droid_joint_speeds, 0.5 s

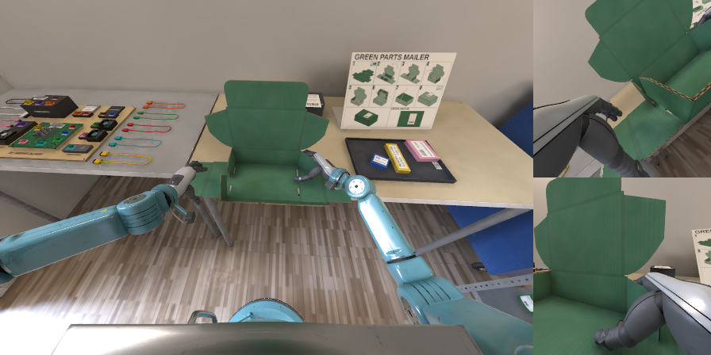R joints 23 17 -15 88 63 -34 1, 589 -116 823, 25 73 -64, 94 -2 35, 69, tips 26 6 124, 20 91 125, 4 89 125. L joints 41 61 -65 124 -7 -51 81, 503 222 836, 39 -11 -91, -91 9 -40, 96, tips 15 12 123, 21 -105 124, 4 -106 125. Torso joints 268. Base. Head 0 52. Camera 158 0 1316, 62 0 -79, 0 -100 0

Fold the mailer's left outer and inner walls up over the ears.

[-0.01, 0.00, -0.01, -0.01, 0.05, 0.05, -0.07, 0.31, 0.000, 0.000, 0.000, 0.000, 0.000, 0.000, 0.000, 0.000, 0.000, -0.90, -0.05, -0.03, -0.52, -2.33, -0.24, 1.55, 0.00, 0.000, 0.000, 0.000, 0.000, 0.000, 0.000, 0.000, 0.000, 0.000, 0.001, 0.000, 0.000, 0.000, 0.00, 0.00]
